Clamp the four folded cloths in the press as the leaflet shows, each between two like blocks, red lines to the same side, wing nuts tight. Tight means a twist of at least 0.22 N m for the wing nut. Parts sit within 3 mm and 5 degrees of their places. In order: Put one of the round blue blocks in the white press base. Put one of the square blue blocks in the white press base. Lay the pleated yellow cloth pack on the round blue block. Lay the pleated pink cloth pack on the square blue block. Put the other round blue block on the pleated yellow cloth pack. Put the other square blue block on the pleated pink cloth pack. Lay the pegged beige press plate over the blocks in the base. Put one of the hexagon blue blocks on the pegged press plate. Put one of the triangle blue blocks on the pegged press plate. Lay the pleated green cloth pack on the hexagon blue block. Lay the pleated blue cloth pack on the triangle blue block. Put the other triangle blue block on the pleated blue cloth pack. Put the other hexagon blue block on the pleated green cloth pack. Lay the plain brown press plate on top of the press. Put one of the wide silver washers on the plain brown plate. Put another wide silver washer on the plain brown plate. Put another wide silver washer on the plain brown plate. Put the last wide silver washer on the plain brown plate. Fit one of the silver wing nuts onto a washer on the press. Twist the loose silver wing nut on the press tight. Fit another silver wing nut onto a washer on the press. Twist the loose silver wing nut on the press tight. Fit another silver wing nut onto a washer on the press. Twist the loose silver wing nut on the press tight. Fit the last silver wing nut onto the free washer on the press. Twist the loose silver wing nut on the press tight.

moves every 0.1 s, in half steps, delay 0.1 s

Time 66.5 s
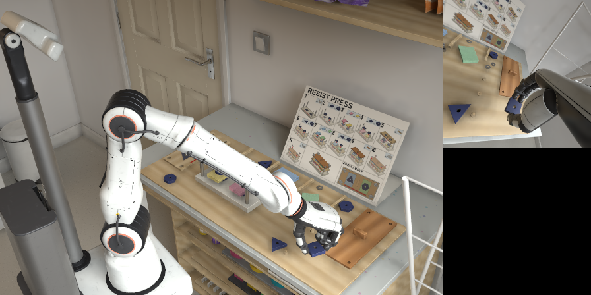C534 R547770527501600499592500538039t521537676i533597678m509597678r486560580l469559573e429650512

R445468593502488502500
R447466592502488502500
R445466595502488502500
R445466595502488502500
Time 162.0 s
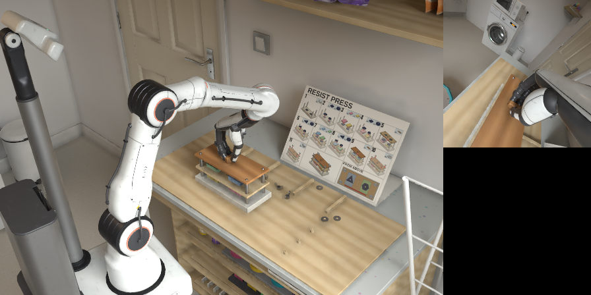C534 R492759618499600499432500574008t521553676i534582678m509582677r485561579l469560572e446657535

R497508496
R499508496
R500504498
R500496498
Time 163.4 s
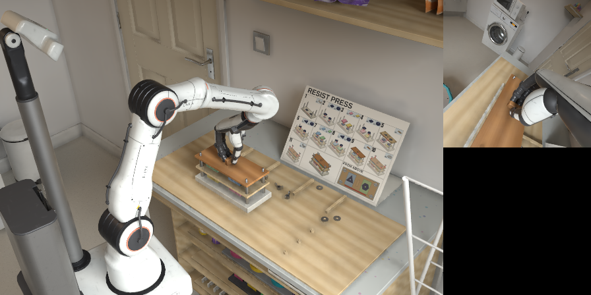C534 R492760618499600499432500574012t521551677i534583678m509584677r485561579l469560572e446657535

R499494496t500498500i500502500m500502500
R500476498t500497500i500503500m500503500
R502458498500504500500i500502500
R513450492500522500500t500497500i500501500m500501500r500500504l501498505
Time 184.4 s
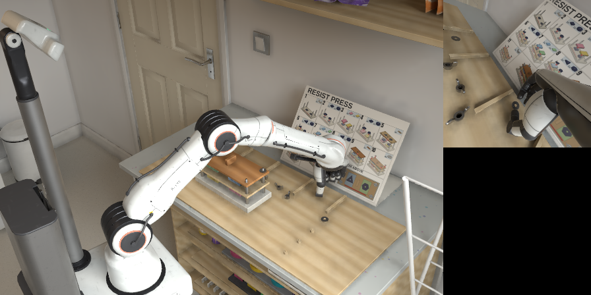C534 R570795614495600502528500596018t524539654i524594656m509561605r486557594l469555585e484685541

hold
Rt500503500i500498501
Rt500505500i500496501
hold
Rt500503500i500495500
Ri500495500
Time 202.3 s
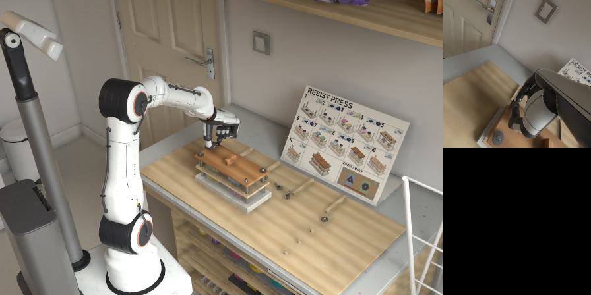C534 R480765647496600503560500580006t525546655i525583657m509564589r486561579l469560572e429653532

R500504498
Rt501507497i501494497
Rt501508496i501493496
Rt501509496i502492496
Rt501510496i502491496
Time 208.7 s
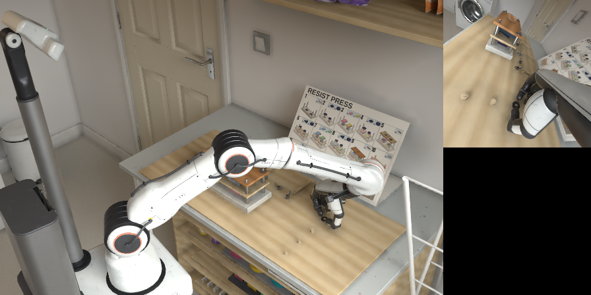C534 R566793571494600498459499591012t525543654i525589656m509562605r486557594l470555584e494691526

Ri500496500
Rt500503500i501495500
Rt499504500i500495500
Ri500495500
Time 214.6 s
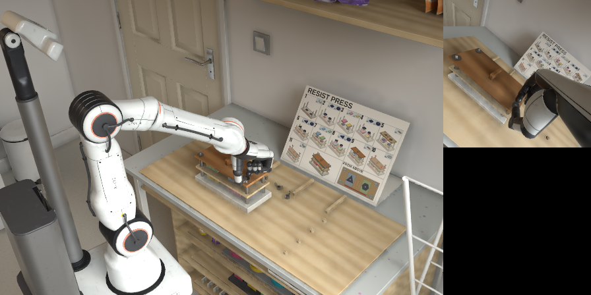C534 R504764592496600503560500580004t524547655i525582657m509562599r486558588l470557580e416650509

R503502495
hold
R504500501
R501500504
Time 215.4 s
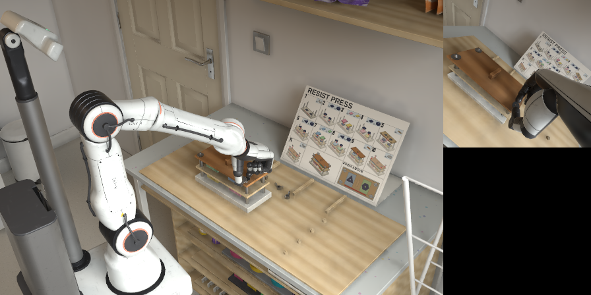C534 R505764591496600503560500580004t524547655i525582657m509562599r486558588l470557580e417650510

R500504498
R502506500
R502508500
R500508498
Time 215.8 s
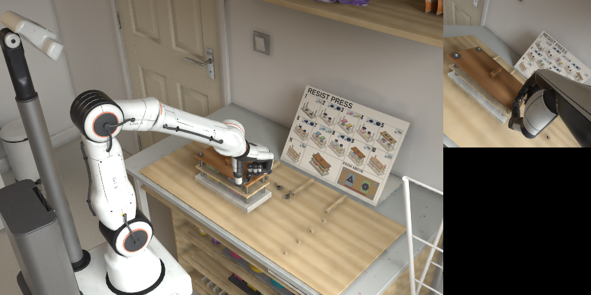C534 R505765592496600503560500580004t524547655i525582657m509562599r486558588l470557580e418650510

R500508498
R500506498
hold
R500498498
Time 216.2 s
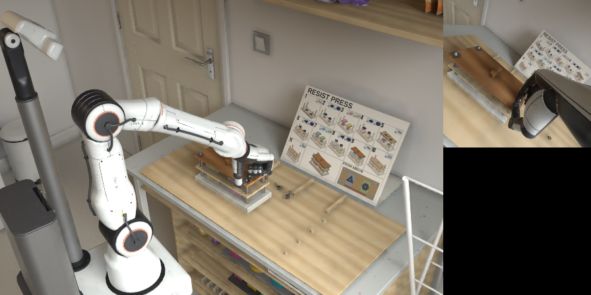C534 R505766592496600503560500580004t524547655i526582657m509562599r486558588l470557580e418650510

hold
hold
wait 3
Rt500503499i500498499
Rt500501500i500499500
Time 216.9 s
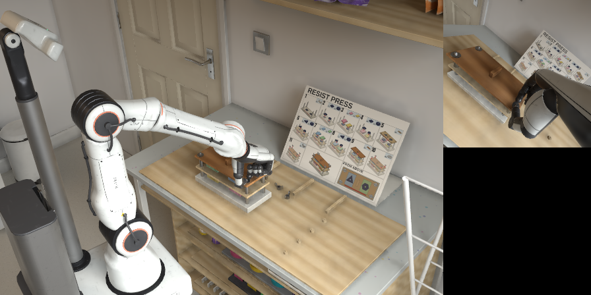C534 R505766591496600503560500580004t524547655i526582657m509562599r486558588l470557580e418650510

R500498500t500499500i500501500
Rt500498500i500502500
R500498498t500497500i499503500
R502494498t500496500i499504500
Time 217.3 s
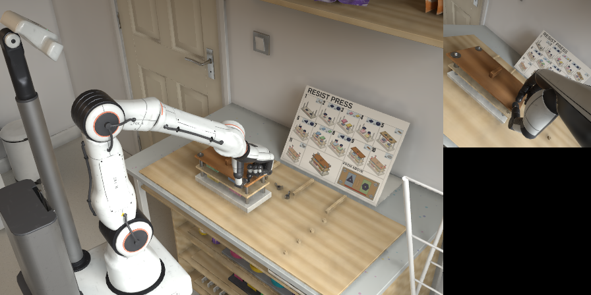C534 R505766592496600503560500580007t524545655i525584657m509562599r486558588l470557580e418650510

R504480501500502500500t500498500i499505500m500500503r500499502l500499502
R509466507t501501499i500504499r500500503
R528454520497504496500t500502499m500500503r500500503l500500502
R548448532497508494500m500500503r500500503l500500503
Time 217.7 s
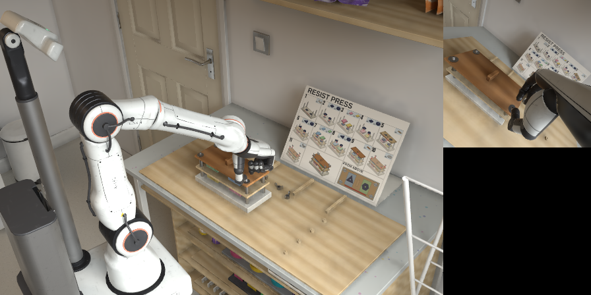C534 R508759593497600502561500579010t524544655i525589657m509562602r486558591l470556582e418650510

R553454535497508496500m500500503
R546464533497506496500m499500503r500499502
R534474522497504496500
R521484515499504496500
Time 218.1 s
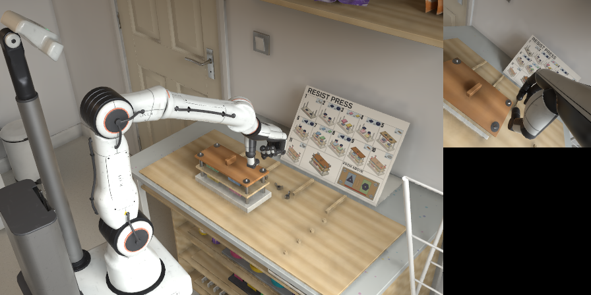C534 R519751601499600499565501576010t524545654i525589656m508561605r486557593l469556584e424650514

R509492507
hold
hold
hold
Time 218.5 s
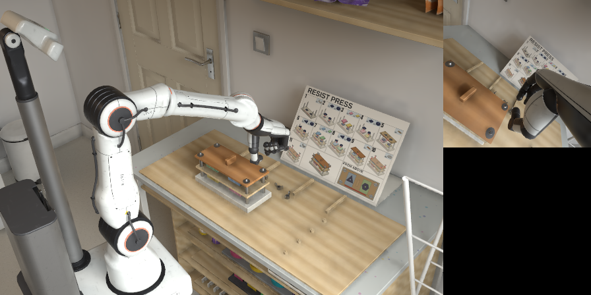C534 R520751601501600500566500575010t524545654i525589656m508561605r486557593l469556584e424650515

Rt500499502i499501503
Rt500490512i497513514
Rt500469521i496535521
R500498498t501451519i496549515
Rt500454508i500540504
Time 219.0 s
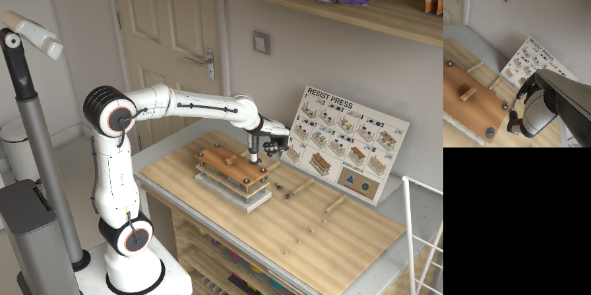C534 R520751601501600500566500575060t524513677i520627679m508561605r486557593l469556584e424650515

Rt497472499
Rt497489497i501507498
hold
hold
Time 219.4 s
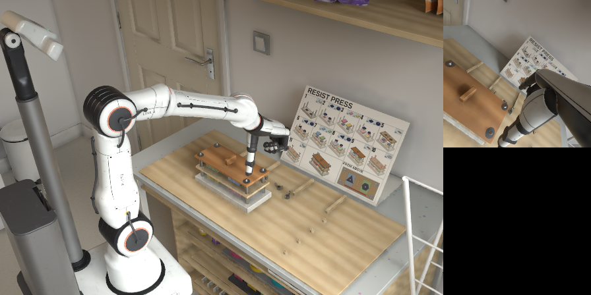C534 R520750601501600500566500575098t522485675i521647676m508561605r486557593l469556584e424650515

hold
hold
R500492498t500507502i500491502
R502484498t500513502i500486502
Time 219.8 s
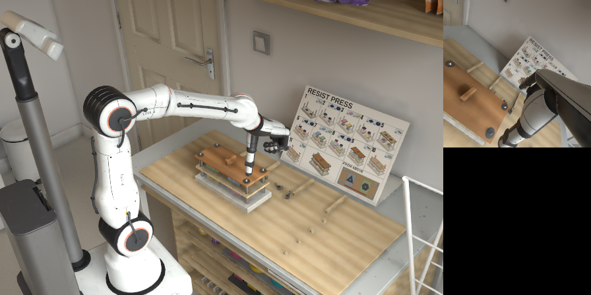C534 R520750601501600500566500575099t521485675i521648676m508561605r486557593l469556584e424650515

R506484501t500516501i500484501
R509488505502500502500t500511500i500488500
R513496506503500504500t500509500i500489500
R515502505t500511500i500488500
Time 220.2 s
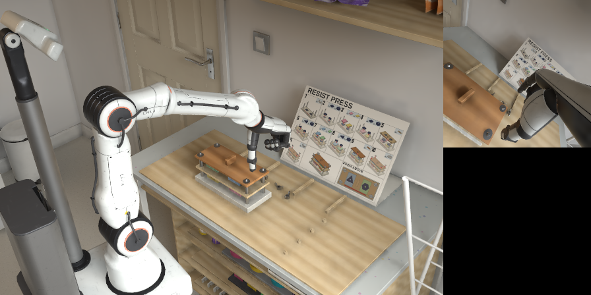C534 R521748602500600501566500575072t521502677i521628678m508561605r486557593l469556584e425650515

R515508505503500504500t500511500i500488500
R515508505t500510500i500488500
R513510506502500502500t500510500i500488500
R513508506502500502500t500509500i500488500
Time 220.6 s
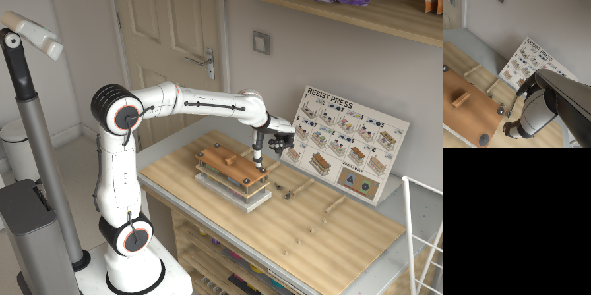C534 R525750604497600502566500575048t521517677i521610678m508561605r486557593l469556584e429650518

R513508504505500503500t500509500i500488500
R513508504t500510500i500488500
R511510504502500502500t500510500i500488500
R511510506502500502500t500511500i500487500
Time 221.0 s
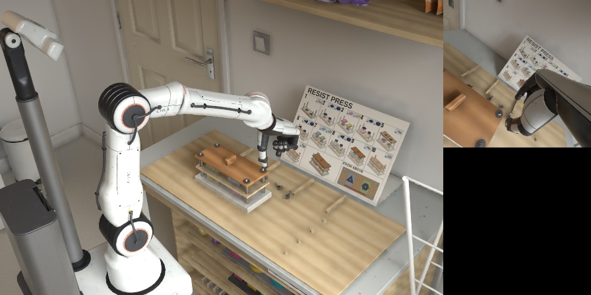C534 R527752605495600504566500576031t521527677i522598678m508561605r486557593l469556584e433651520

R513510506505500503500t500512500i500494500
R513510504t500512500i500495500
R513510504502502502500t500501499i500497499
R511508504502502502500t500507498i501489497m500500498r499500499l501500499
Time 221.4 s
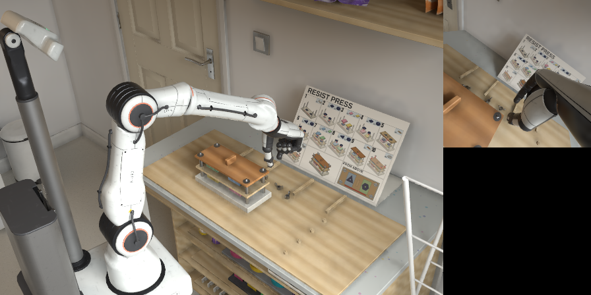C534 R530754607493600506566500576012t522541677i522588678m508561605r486557593l469556584e437652523

R511510504503500504500t500502500i500499500m500501500r499500500l501500501
R513510504i500502501
R511512504504500501500t500502501r500500501
R511512504504500501500t500507498i501494498m500500499r500500499l500500499
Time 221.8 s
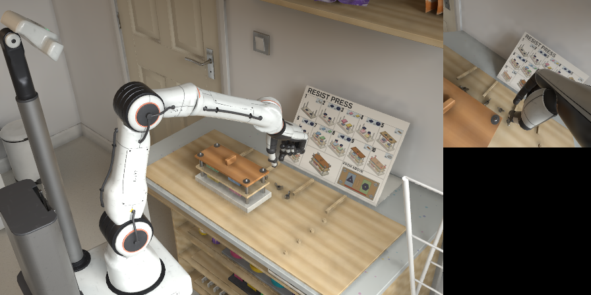C534 R533757608491599507566501575009t522544677i523586678m509562605r486557594l470556585e440653525

R511512502503500504500t500502500i500501500m500499500r500501500l500499500
R509514503503500504500i499502500
R509514503504500501500m500500501r500500501
R507514503504500501500l501500500
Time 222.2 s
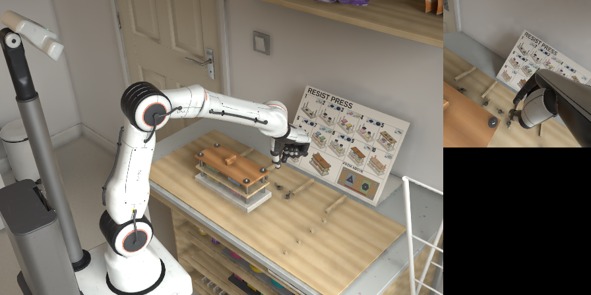C534 R535760609488599509566501576006t521546677i523585678m509562605r486557594l469555585e444654526

R507514503502500502500
R506514501502500502500
R506514501503502504500
R506514501
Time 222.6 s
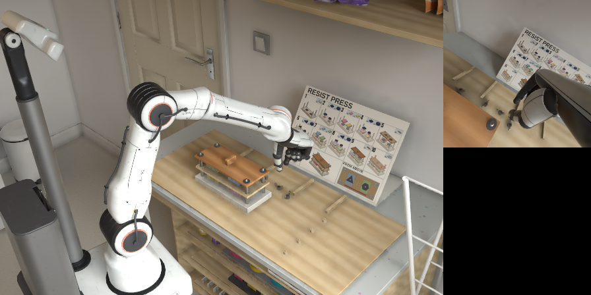C534 R537764610487599511566500576007t521546677i522586678m509562606r486557594l470555585e448656528

R504516501502500502500
R502518500504500501500
R502516498505500503500
R502516498
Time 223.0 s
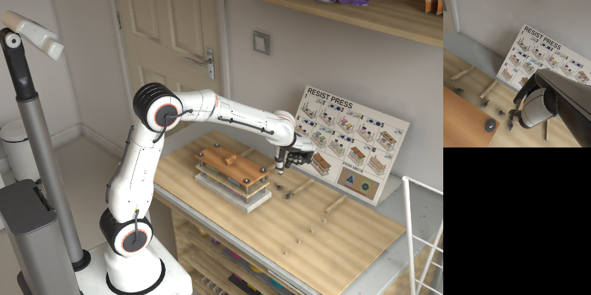C534 R538768611484598513566500575007t521546677i522586678m509562606r486557594l470555585e451657529

R502516500502500502500
R500516500503500504500
R500516498503500504500
R500518498502500502500
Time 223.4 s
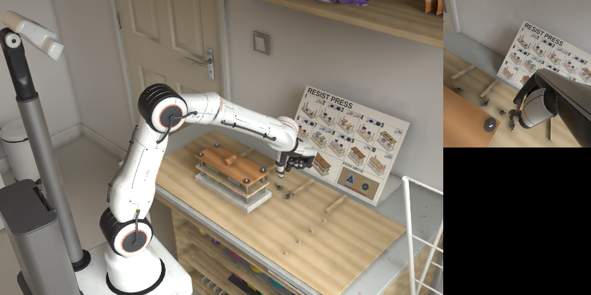C534 R538771611482597515566501576007t521546677i522586678m509562606r486557594l470555585e453658530

R500518498502500502500
R500516498504500501500i500501501m499500500
R499516496502500502500
R499518496
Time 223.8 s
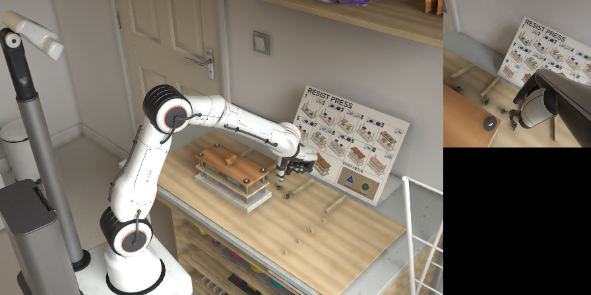C534 R538776611481597516565500576008t521546677i522587679m508562606r486557594l470555585e456660531

R500516498
R498514498
R498514498
R500514498i501500500
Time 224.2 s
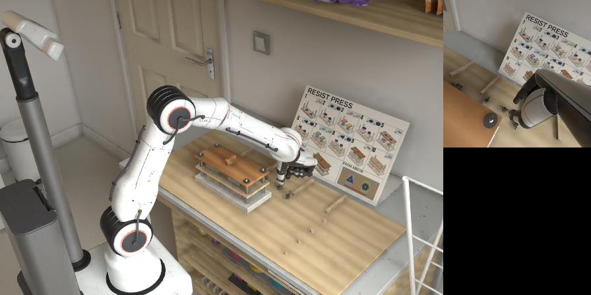C534 R538780611481597516565500576008t521546677i523587679m508562606r486557594l470555585e457661532

R500508498
R498502498
R498498498
hold
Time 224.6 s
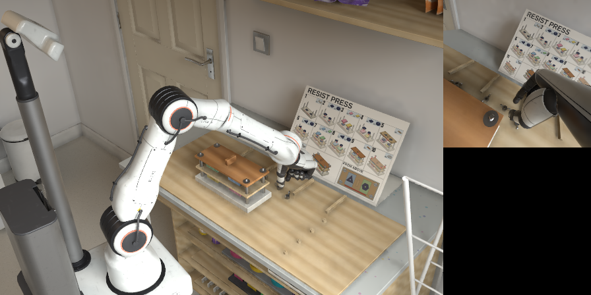C534 R538781611481597516565500576008t521546677i524587679m508562606r486557594l470555585e458661532

hold
hold
hold
R498496498
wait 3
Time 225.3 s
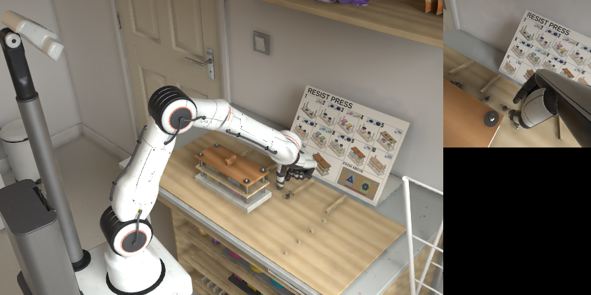C534 R538781611481597516565500576008t521546677i523587679m508562606r486557594l470555585e458661532

Ri499500500
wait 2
R496516501
R492532503502500500500
R491534506
R492524503
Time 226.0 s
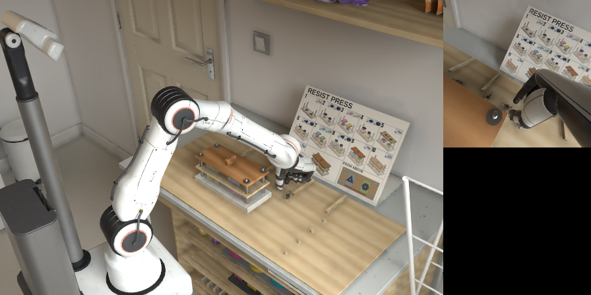C534 R537787612480597517565500576008t521546677i523587679m508562606r486557594l470555585e460662534

R494514501500500500500
hold
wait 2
R500498498
Rt500506500i501493500
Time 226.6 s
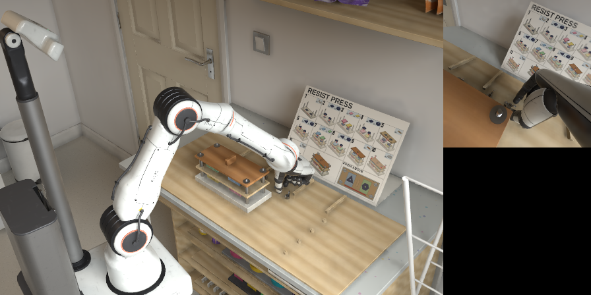C534 R537789612480597517565500576007t521546677i523587679m508562606r486557594l470555585e461663534

hold
Rt500505500i501493500
Rt500505500i500493500
Rt500505500i500493500m501500500
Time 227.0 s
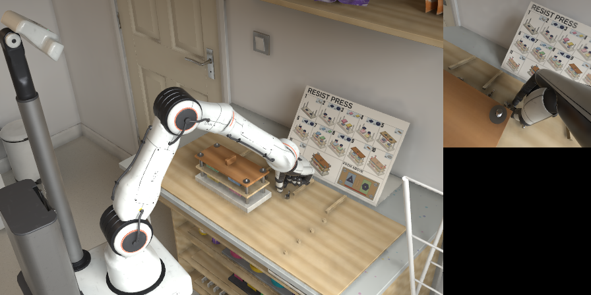C534 R537789612480597517565500576000t522552677i524579679m508562606r486557594l470555585e461663534

Rt500505500
Rt500502499i500495498
Rt500506497i501491497m500500498r500500498l500501498
Rt501511496i502487496m500499495r500500496l501500496
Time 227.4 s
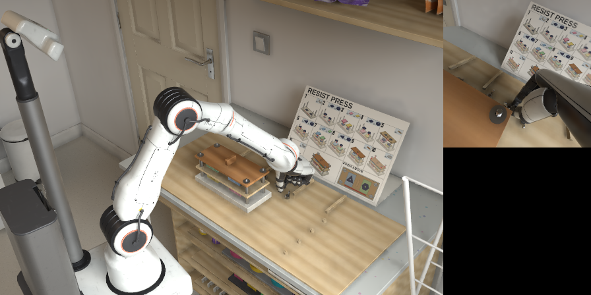C534 R537789612480597517565500576000t521554677i523575679m509562605r486557594l470555584e461663534

Rt501514495i502486495r500500496l501501496
Rm500500495r500500496l501501496
R500488498m500500495r500500496l501501496
R500472498t502512496r500501496
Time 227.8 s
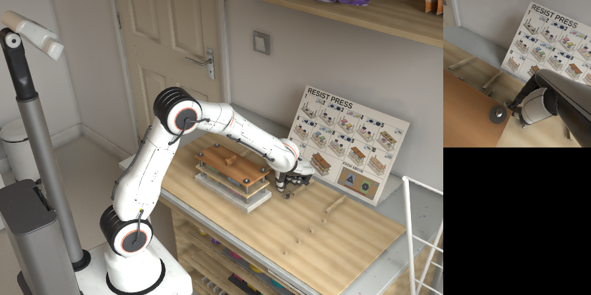C534 R537787612480597517565500576000t521555676i523574678m509562598r486557587l470557578e460663534

R500448498m500500496r500501496l500501497
R498424498m501500496r500501496l500501497
R493406497502504500500
R486402490504508497500m500500496r500501496l500501497
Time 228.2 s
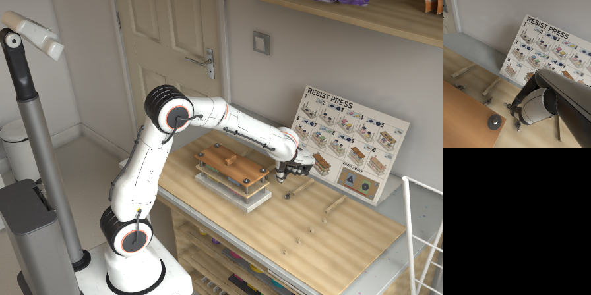C534 R536770612482597519567498574000t521555676i523574678m510562593r486558583l470558575e453658530

R472410478506508497500
R455422465506508497500m500501497r499502498l500501498
R446440459504508497500
R444460459504506497500m500502498r499502499l500501499
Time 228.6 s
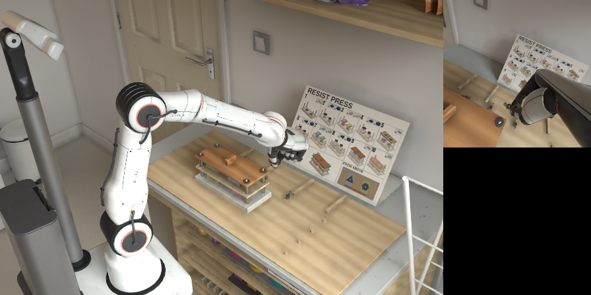C534 R528756606486596523571493570000t521555676i523574678m509563590r486559580l469559573e436652520

R456484467502504500500
R474502478
R488510490
R495506497500500502500
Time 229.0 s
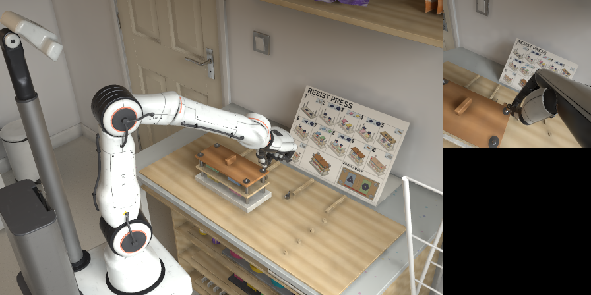C534 R522755602488596525573492568000t521555676i523574678m509564589r485560580l469560572e428650516

hold
hold
R500500498498500500500
hold
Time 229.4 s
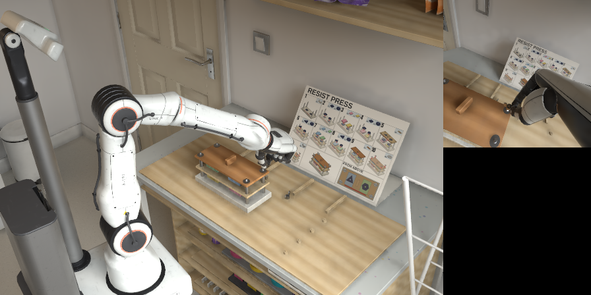C534 R522755602487596525573492568000t521555676i523574678m509564589r485560580l469560572e428650516

hold
hold
R500502498503500504500
R499506496507498507500
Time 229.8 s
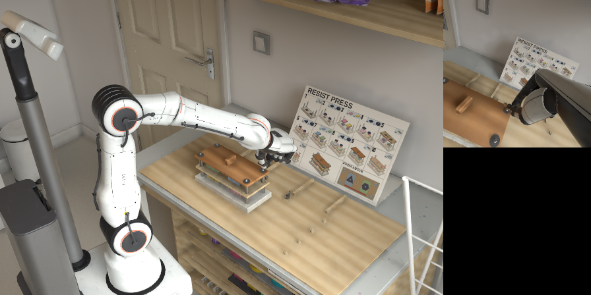C534 R522755602486596526573493568000t521555676i523574678m509564589r485560580l469560572e428650516

R499508496509498507500
R500506498
R500506500
R502504500
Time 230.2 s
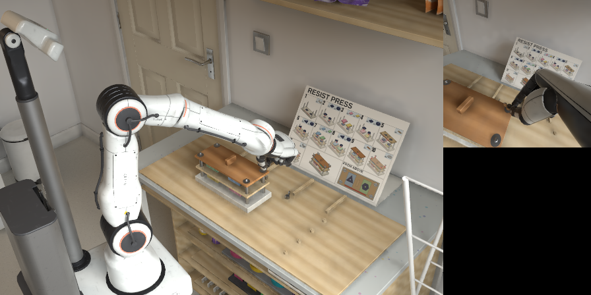C534 R522757602483594529573492568000t521555676i523574678m509564589r485560580l469560572e431651517

R502504500
hold
R500502498
R498504498
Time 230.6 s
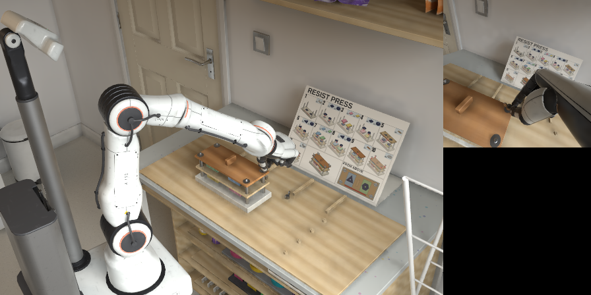C534 R522758602483594529573492568000t521555676i523574678m509564589r485560580l469560572e431651517

R498504498
hold
hold
hold
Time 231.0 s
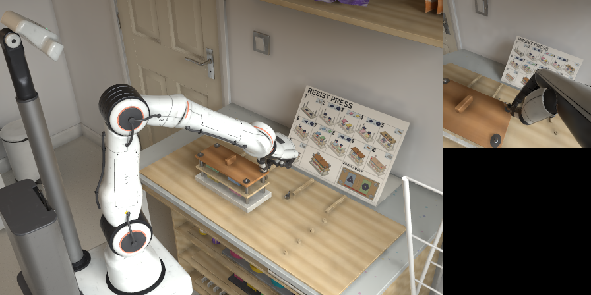C534 R522759602483594529573492568000t521555676i523575679m509564589r485560580l469560572e432651517

Rt502511497i502488496r500501499
Rt501504499i501495499
Rt500499500i500501500r500499500
Rr500499500
Rt500498500i499505501
Rt500498500i498509502
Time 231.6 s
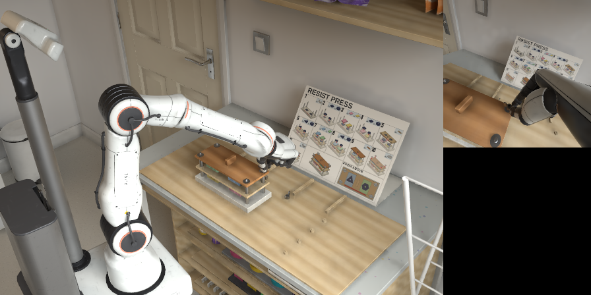C534 R522758602483594529573492568000t521553676i523574679m509564589r486560580l469560572e432651517

Rt500496500i498510501m500500501r500500501l500500501
R500500498t500490500i499507497m500499507r500500505l500499502
Rt500486500i499509497m500499506r500499505l501497507
Rt500483500i499519498m500498510r500498510l502495507
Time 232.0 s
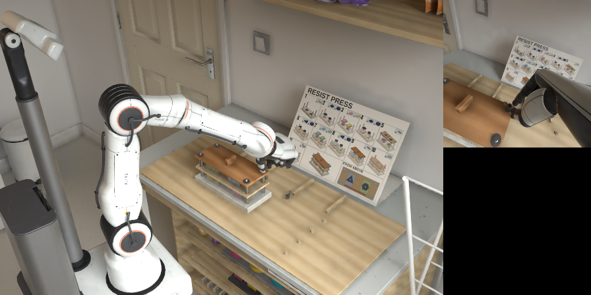C534 R522759602483594529573492568008t521543676i523582677m509563594r486559584l469558575e432651517

Rm500500506r500498507l501498507
Rt500495500m499502505r500499507l500501504
Rm500500503r500500503l500501504
Rm500500503r500500502
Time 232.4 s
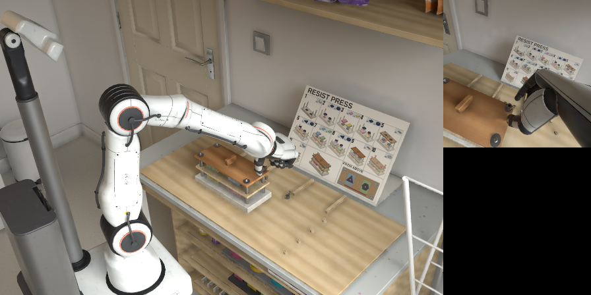C534 R522759602483594529573492568028t521532676i522600678m509564601r486557592l469556582e432651517

hold
Rm500500503l501499501
Rr500500501
Rm500499502
hold
R498498500
R488498522495504497500
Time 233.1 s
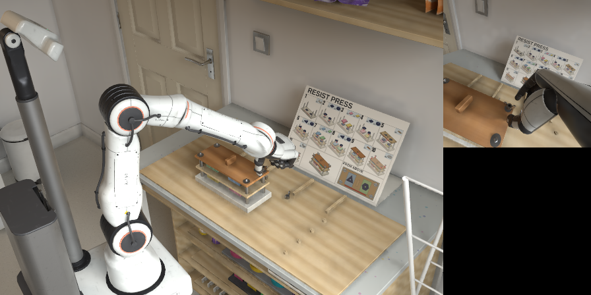C534 R522759602483594529573492568027t521532676i522600678m509562605r486557594l470555585e432651517

R476498551491508495500
R485496564487508494500
R510496559486508492500
R535496541488508492500
